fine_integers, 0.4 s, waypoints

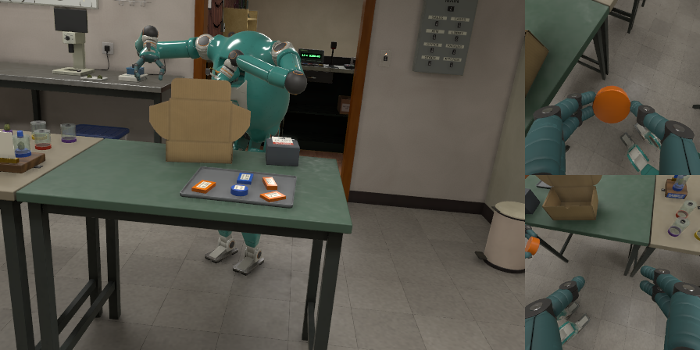R 476 -191 1051, 45 46 -76, 71 -71 0, 78, tips 0 -48 145, 12 47 147, -12 47 147. L 399 74 966, 43 -34 -84, -61 -79 0, 46, tips 0 32 145, 12 -31 147, -12 -32 146. Base. Camera 1956 1396 1334, -80 -51 -32, -56 83 7
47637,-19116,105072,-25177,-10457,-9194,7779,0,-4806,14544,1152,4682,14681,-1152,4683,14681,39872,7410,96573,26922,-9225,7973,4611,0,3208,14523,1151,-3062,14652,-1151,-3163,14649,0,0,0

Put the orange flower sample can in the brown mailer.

47679,-19173,106118,-25169,-10451,-9210,7812,0,-4816,14539,1151,4719,14681,-1152,4720,14680,40052,7287,99065,27045,-8622,8426,3147,0,2239,14324,1151,-2392,14529,-1152,-2335,14469,11,22,0
